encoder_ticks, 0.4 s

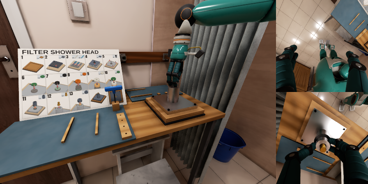R joints -24 89 34 115 92 -87 -72, 299 -502 131, 2 1 -100, 0 100 1, 27, tips 0 -21 145, 12 23 146, -12 22 146. L joints 122 78 -67 115 -53 101 -17, 342 184 389, 0 -7 -100, 4 -100 7, 126, tips 0 75 145, 12 -74 147, -12 -74 147. Torso joints 465. Base. Head -52 22. Camera 165 -73 251, 58 -73 -37, -78 -62 0
1773,3058,2440,3352,3091,1059,1224,27,0,-21,145,12,23,146,-12,22,146,3438,2941,1284,3361,1449,3197,1859,126,0,75,145,12,-74,147,-12,-74,147,465,0,0,2048,1461,2298

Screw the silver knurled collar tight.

1772,3058,2441,3353,3094,1058,1835,12,0,-1,137,12,7,141,-12,7,141,3438,2941,1284,3361,1449,3197,1859,126,0,75,145,12,-74,147,-12,-74,147,465,0,0,2048,1462,2297
